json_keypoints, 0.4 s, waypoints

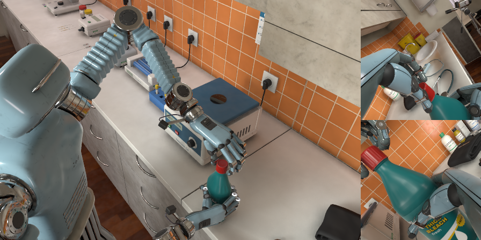R 503 145 129, -17 98 -11, 98 18 1, 69, tips 16 49 128, 24 133 128, 6 135 127, -12 137 122, -27 151 107. L 514 135 262, 16 -11 -98, -80 57 -20, 46, tips 16 -58 128, 25 -120 127, 6 -120 128, -11 -120 122, -27 -123 106. Camera 470 -483 972, -10 75 -66, 99 14 0
{"right": {"points": [523.8, 27.8, 141.9, 459.3, 137.6, 128.8, 546.6, 153.1, 129.4], "thumb": [16.0, 48.8, 128.2], "index": [24.4, 133.4, 127.7], "middle": [6.3, 134.5, 127.3], "ring": [-11.5, 136.9, 122.3], "little": [-27.3, 150.9, 106.8]}, "left": {"points": [494.7, 148.3, 379.5, 487.9, 154.0, 255.4, 540.8, 116.8, 268.3], "thumb": [16.1, -57.5, 127.7], "index": [25.1, -120.2, 127.5], "middle": [6.1, -119.7, 127.8], "ring": [-11.1, -120.3, 122.4], "little": [-27.4, -123.2, 106.3]}}

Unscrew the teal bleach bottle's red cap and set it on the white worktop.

{"right": {"points": [524.1, 27.5, 141.2, 466.9, 138.5, 128.6, 539.4, 151.4, 128.8], "thumb": [16.4, 65.5, 127.7], "index": [23.7, 117.5, 127.6], "middle": [6.3, 124.6, 126.4], "ring": [-11.5, 131.8, 122.5], "little": [-27.1, 149.8, 107.7]}, "left": {"points": [502.2, 157.7, 380.9, 500.5, 160.9, 257.5, 530.4, 112.8, 269.4], "thumb": [16.1, -56.7, 127.7], "index": [25.1, -108.2, 127.5], "middle": [6.1, -107.7, 127.8], "ring": [-11.1, -108.3, 122.4], "little": [-27.4, -111.2, 106.3]}}
